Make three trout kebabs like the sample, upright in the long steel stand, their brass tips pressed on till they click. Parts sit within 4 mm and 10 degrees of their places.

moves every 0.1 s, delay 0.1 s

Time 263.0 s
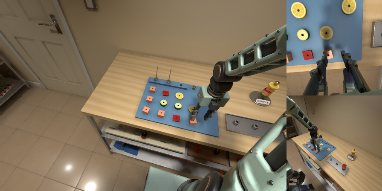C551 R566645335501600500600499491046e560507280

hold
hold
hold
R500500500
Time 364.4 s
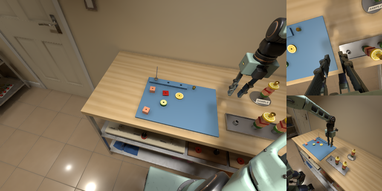C551 R600621355500600499596499473030e574513280

R456501530
R455501530
R456500529e493507519
R455500530e493508520
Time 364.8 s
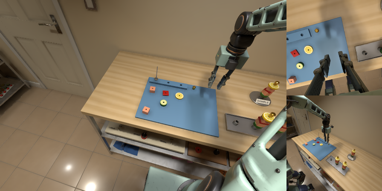C551 R581621368500600499596499473030e570515289

R455501530
R455501530
R455501530
R456501530
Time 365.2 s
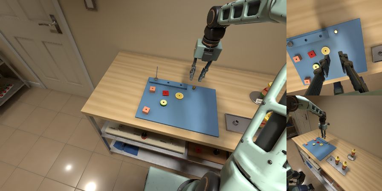C551 R564621379500600499596499473030e566518297

R455501530
R455500530
R455500530
R456501530
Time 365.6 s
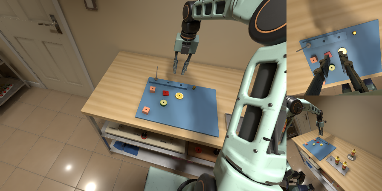C551 R542621394500600499596499473030e556527312

R456501530e480525526
R456501529
R462501525
R472501518
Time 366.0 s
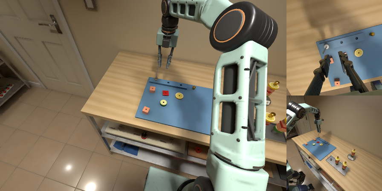C551 R524622407500600499596499473030e546539323

R484500511
hold
hold
hold
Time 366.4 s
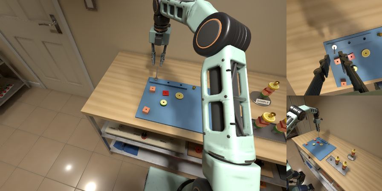C551 R520622410500600499596499473030e543542326

hold
R501510501501500501490
R501520502
R501529501500500500500
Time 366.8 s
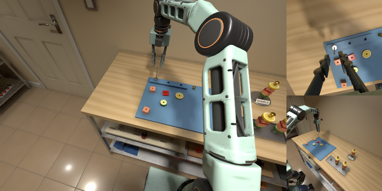C551 R520626410499600500596501473024e544543326

R500532501
R500527500
R500517500
R500507500
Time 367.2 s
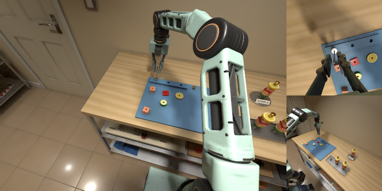C551 R520637410500600500596500473020e544546328

hold
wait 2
R500500500500500500480
hold
hold
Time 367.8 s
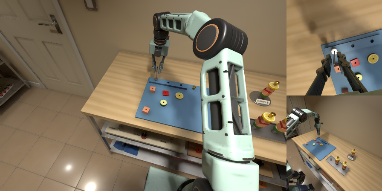C551 R520638410500600500596500473017e544546328

hold
hold
hold
R501493499
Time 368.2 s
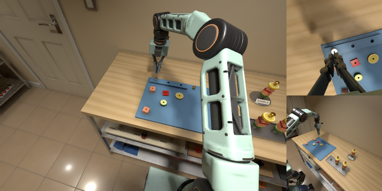C551 R520638410500600500596500473003e544546328

R503482498
R513477491
R528481480
R539489472
